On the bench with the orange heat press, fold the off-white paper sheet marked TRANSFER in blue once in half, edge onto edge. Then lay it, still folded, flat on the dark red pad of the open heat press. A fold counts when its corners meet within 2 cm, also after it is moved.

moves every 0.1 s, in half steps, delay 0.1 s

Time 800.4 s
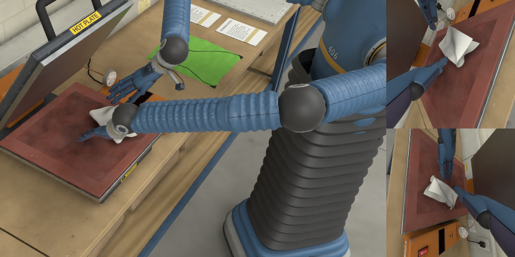C542 R493767577513593535403520483031t562620584i527661611m504673617r481663612e522699687 L465790523494598479562487422031t562380584i527339611m504328618r482341617e587683479

hold
L502496502
hold
R501498504
hold
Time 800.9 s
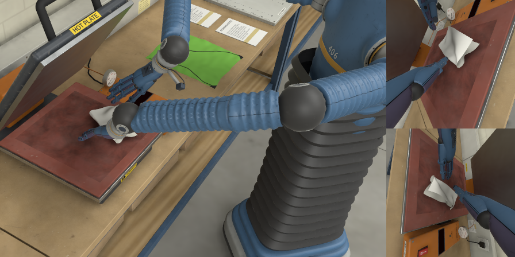C542 R493767577512593535403519482031t562620584i527661611m504673617r481663612e522699687 L465789523494598479562487422031t562380584i527339611m504328618r482341617e587683479

hold
hold
Le494524499
L500498502e499546488
L500498502e506564478
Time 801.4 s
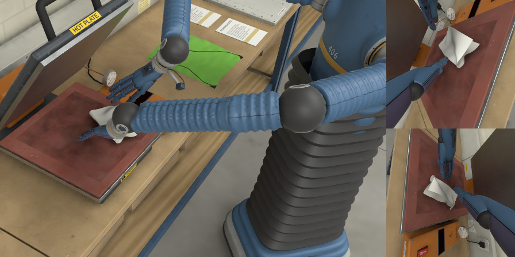C542 R493767578512593535403519482031t562620584i527661611m504673617r481663612e522699687 L465789523494598479562487422031t562380584i527339611m504328618r482341617e587686478

Le507574476
L502496502e504572481
Le507574482
Le503576487
Re499508496 Le504578491
